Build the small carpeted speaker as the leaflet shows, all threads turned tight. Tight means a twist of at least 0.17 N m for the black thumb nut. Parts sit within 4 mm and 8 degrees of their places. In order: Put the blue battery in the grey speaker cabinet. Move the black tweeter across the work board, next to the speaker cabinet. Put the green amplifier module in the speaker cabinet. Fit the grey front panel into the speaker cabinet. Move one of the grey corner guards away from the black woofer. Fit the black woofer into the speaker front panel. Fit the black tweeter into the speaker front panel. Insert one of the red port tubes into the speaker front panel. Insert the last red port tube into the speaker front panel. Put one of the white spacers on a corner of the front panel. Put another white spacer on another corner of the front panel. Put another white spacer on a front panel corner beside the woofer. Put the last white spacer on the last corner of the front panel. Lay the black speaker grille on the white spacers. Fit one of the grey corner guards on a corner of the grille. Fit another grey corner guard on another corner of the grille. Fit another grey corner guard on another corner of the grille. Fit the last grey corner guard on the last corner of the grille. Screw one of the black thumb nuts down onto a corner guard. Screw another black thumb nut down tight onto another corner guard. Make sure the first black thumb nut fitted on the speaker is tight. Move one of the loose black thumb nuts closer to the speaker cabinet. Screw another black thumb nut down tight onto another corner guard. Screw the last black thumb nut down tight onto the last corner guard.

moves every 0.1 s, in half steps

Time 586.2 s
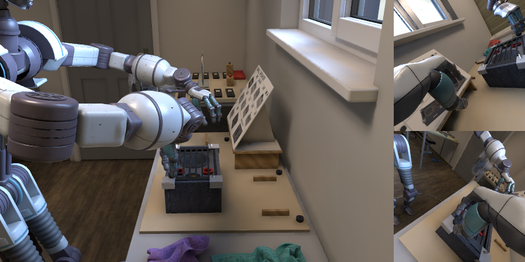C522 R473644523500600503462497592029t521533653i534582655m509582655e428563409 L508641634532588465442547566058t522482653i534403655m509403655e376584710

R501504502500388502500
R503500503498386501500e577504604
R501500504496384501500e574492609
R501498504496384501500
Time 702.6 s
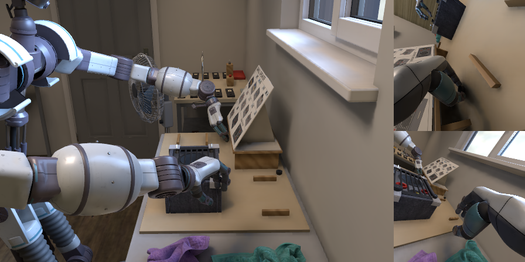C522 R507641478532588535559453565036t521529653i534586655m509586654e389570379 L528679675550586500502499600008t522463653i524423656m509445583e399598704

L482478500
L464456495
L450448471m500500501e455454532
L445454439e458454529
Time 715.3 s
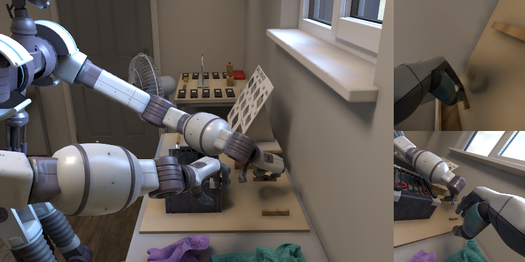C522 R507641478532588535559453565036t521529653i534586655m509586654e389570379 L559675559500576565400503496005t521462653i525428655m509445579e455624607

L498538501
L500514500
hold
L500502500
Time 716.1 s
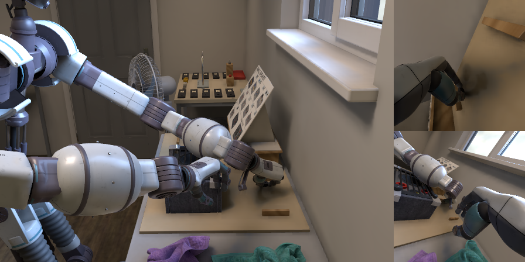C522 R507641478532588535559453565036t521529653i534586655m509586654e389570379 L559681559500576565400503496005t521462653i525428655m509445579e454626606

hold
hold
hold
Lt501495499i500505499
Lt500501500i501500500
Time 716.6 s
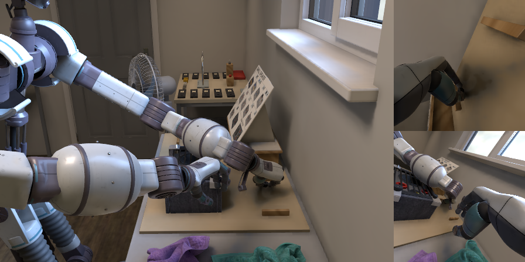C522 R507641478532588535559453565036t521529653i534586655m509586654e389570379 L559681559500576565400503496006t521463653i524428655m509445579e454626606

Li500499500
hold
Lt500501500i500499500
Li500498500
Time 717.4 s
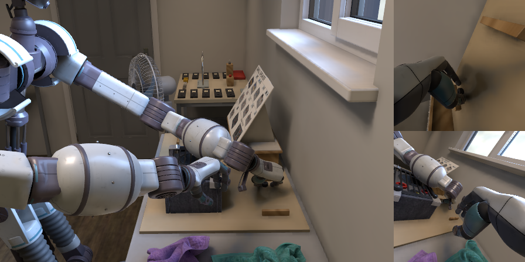C522 R507641478532588535559453565036t521529653i534586655m509586654e389570379 L559681559500576565400503496020t520471653i523415654m509446584e454627606

Lt501506500i499497500m499500507
Li500503500m499499507
Li500504501
Lt501502501
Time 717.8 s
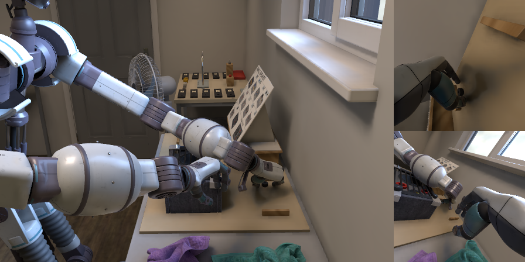C522 R507641478532588535559453565036t521529653i534586655m509586654e389570379 L559681559500576565400503496026t521476653i522412654m508446591e454627606

Lm500500501
Lt502501501m500500501
hold
Lt502500500
L500494494
L500482484
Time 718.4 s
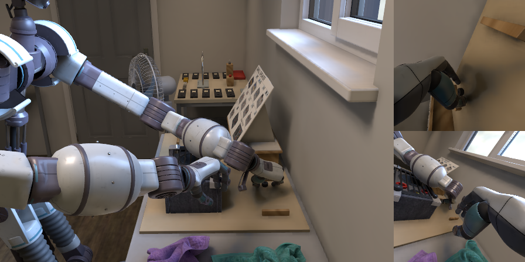C522 R507641478532588535559453565036t521529653i534586655m509586654e389570379 L559681559500576565400503496026t522476653i522413655m508446592e454626605

L500470475t500499500
L501464471t499497500
L500470475
L501482486t499497500
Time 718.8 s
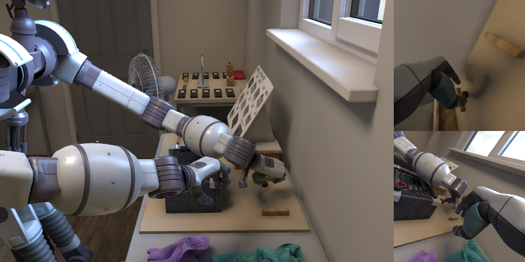C522 R507641478532588535559453565036t521529653i534586655m509586654e389570379 L559674553500576565400503496023t522473653i522413655m508446592e456624602

Lt500497500
L500500500t500498500
hold
hold
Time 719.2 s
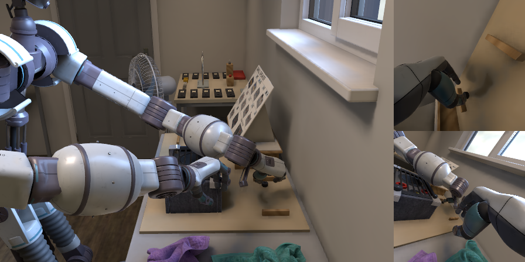C522 R507641478532588535559453565036t521529653i534586655m509586654e389570379 L559673553500576565400503496021t522471653i522413655m508446592e456624601

hold
Lt500501500i500498500m500500501
Lt499510502i501487502m500499512
Lt499525502i505473502m498482542
Lt500535499i509465499m499455556
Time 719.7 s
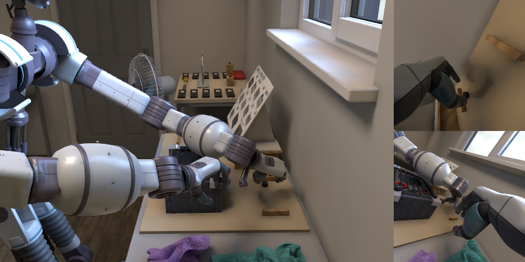C522 R507641478532588535559453565036t521529653i534586655m509586654e389570379 L559673553500576565400503496039t521482655i524399657m508444610e456624601

Lt501532496i509474497m501429544
Li507484497m502448520
Lt500509498m502470502
Lm501487500
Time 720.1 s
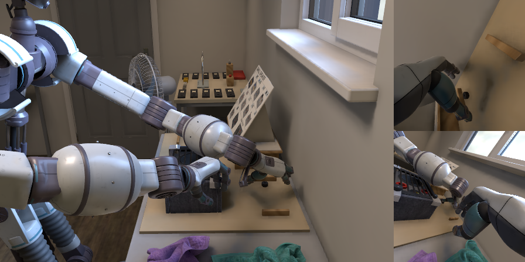C522 R507641478532588535559453565036t521529653i534586655m509586654e389570379 L559673553500576565400503496118t521513652i533371654m508378655e456624601

hold
Lt500492501i500502500m500503500
L499498504494500499500t500489502i500505501m500510500
L498494510487498495500t500487501i500507500m500511500
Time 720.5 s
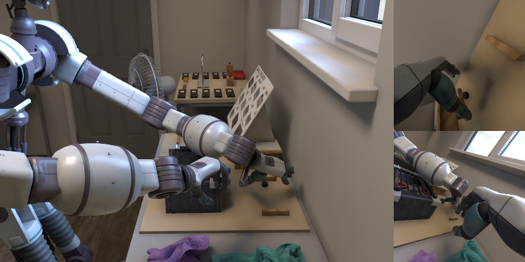C522 R507641478532588535559453565036t521529653i534586655m509586654e389570379 L559673553500577563400504496110t521507653i533377656m509376654e456624602

L497492514483498494500t500489500i500506499m500510500
L497492514483498496500t500489500i500505498m500510500
L497490514479498495500t500489500i500506499m500511500
L497492514477498494500t500489500i500507500m500511500e489512545
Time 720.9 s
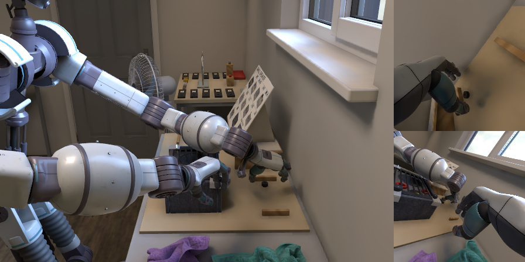C522 R507641478532588535559453565036t521529653i534586655m509586654e389570379 L558672555503585552400507494085t521493653i533385655m509389655e453627610

L496492516475496494500t500489500i500509500m500511500e486512546
L498490516472496495500t500490500i500510500m500511500
L498488516472498497500t500490500i500511500m500511500
L496492516472498497500t500491500i500511500m500511500
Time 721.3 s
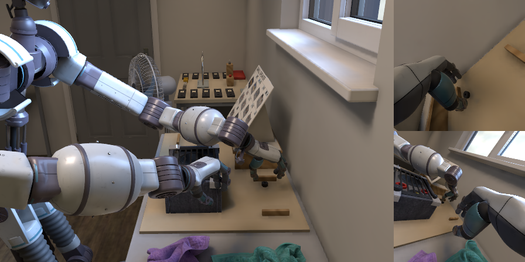C522 R507641478532588535559453565036t521529653i534586655m509586654e389570379 L558670557505594535401509490059t521480653i533397655m509403655e450630619

L496492516474498498500t500492500i500511500m500505500
L496494516473498500500t500499500i500511500m500505500
L498492516475496500500t500498500i500505500
L499494514477496501500t500502500i501500500m500501500
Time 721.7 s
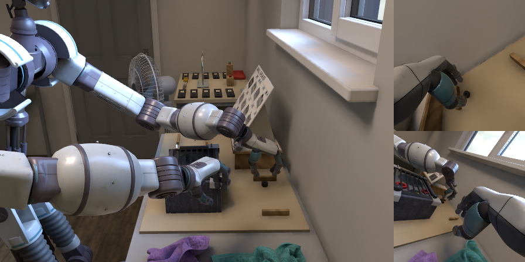C522 R507641478532588535559453565036t521529653i534586655m509586654e389570379 L557668560506598517401508486043t521474653i533410655m509411655e445634626

L497494512481498501500t500496499i500501499m500502499
L499494512485500502500t500499500i500502500m500501500
L498496510487500501500i500501500
L498496508487498501500t500496500i500502500m500502500
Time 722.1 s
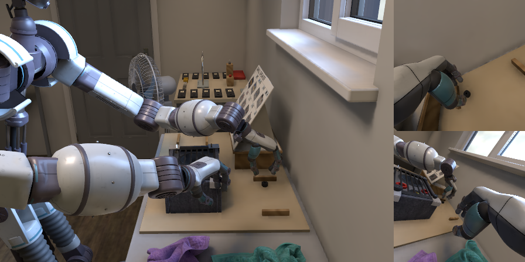C522 R507641478532588535559453565036t521529653i534586655m509586654e389570379 L557667561505600505401506484041t521473653i533411655m509412654e443635630

L499498506491498502500t500500501i500501500m501500500
L501498502496500501500t500499500i500501500m500499500
L500500500t500501500m500499500
hold
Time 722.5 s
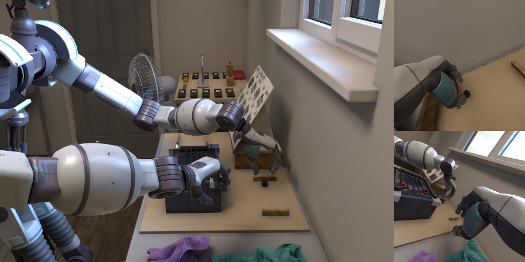C522 R507641478532588535559453565036t521529653i534586655m509586654e389570379 L556667562504600500401504484039t521472653i533412655m509412654e442636631

hold
hold
L501520502e500500502
L503540503
L504552501
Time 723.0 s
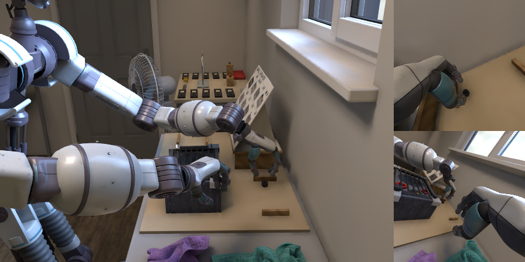C522 R507641478532588535559453565036t521529653i534586655m509586654e389570379 L557671562504600501401504484039t521472653i533412655m509412654e441636631

L504550499
L502544500
L502536500
L500520500
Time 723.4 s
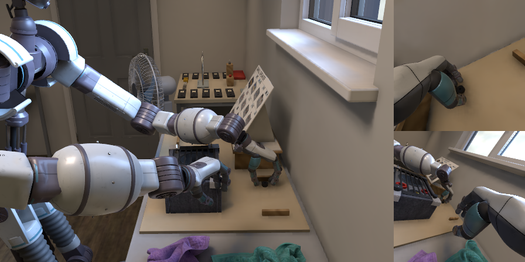C522 R507641478532588535559453565036t521529653i534586655m509586654e389570379 L557680562504600501401504484039t521472653i533412655m509412654e439639630

hold
hold
hold
L500504500t500499500i500501500m500502500
L500500500t500496500i500505500m500505500
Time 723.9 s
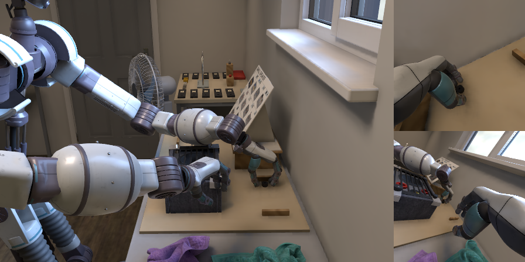C522 R507641478532588535559453565036t521529653i534586655m509586654e389570379 L557680562504600500401504484038t521471653i533412654m509412654e439639630

hold
Lt500496500i500505500m500505500
Lt500496500i500505500m500505500
Lt500496500i500505500m500505500
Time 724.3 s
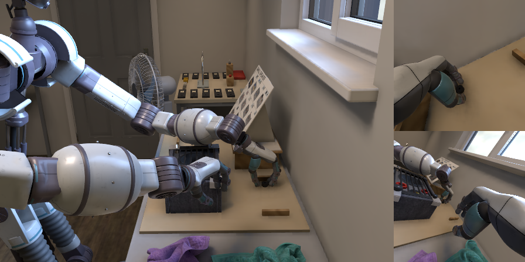C522 R507641478532588535559453565036t521529653i534586655m509586654e389570379 L557680562504600500401504484029t521468653i534418655m509419654e439639630

Lt500496500i500505500m500505500
Lt500496500i500505500m500505500
Lt500496500i500505500m500505500
Lt500495500i500505500m500505500
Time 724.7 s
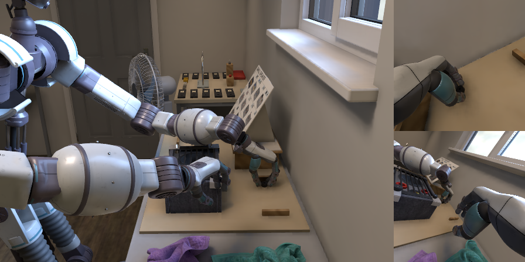C522 R507641478532588535559453565036t521529653i534586655m509586654e389570379 L557680562504600501401504484019t521464653i534424655m509425655e439639630

Lt500500499i500505500m500500499
Lt500495499i500501499m500502499
L500496500t501490497i499503498m500503498
L500470502t501488497m500505498
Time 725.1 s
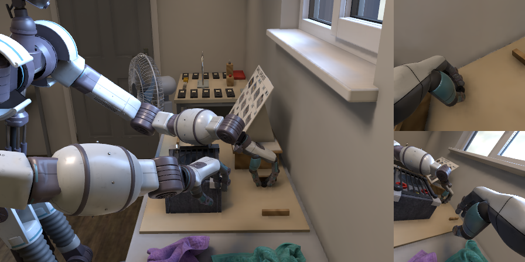C522 R507641478532588535559453565036t521529653i534586655m509586654e389570379 L557680562504600501401504484017t521463653i534426654m509426654e439639630

L493438504500502500500t501492498m500504499e512480517
L471414516500504500500t501492498i499504499e504478540
L445410530500508500500t501491498i499505499m499505498e489484561
L424414541500512500500t501490498
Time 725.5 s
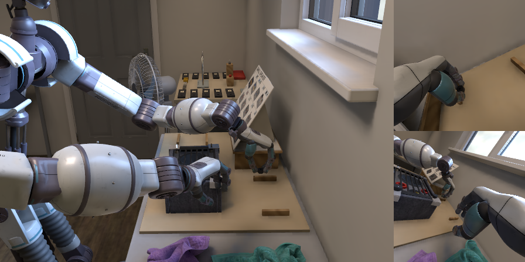C522 R507641478532588535559453565036t521529653i534586655m509586654e389570379 L552664565505600501401505487016t521462653i534425655m509426655e439636638

L414420547501514502500t501489497i499506498m500506497
L409428550501516502500m500505498
L405434551499518504500
L401440552499516504500e453480589
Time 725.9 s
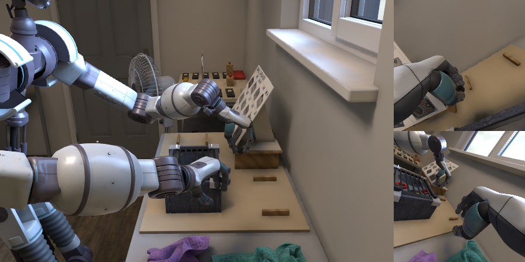C522 R507641478532588535559453565036t521529653i534586655m509586654e389570379 L533649575506600500400506498015t521461653i534426654m509427654e430634655

L401444552500516502500e450476586
L403460552501514502500e445478581
L410478548501510504500e442482574
L436506534499506504500e450494551
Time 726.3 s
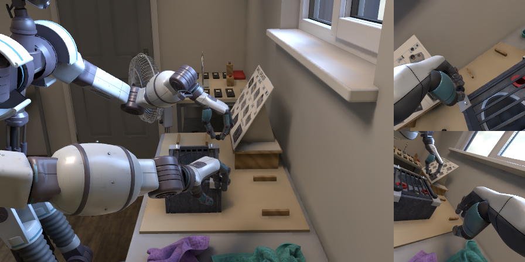C522 R507641478532588535559453565036t521529653i534586655m509586654e389570379 L513640585506600500400506508014t521461653i534426654m509427654e419630672

L467526518499504504500
L488528507
L497512503
L500502500
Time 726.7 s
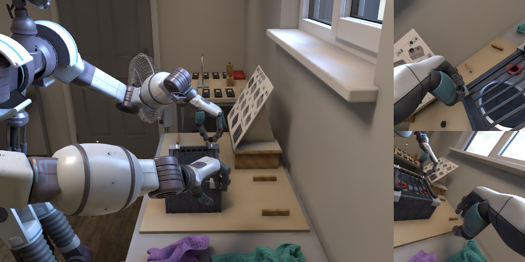C522 R507641478532588535559453565036t521529653i534586655m509586654e389570379 L508644588504600500401504509014t521461653i534426654m509427654e414631676

hold
hold
Le502486509
L500502498e508464525
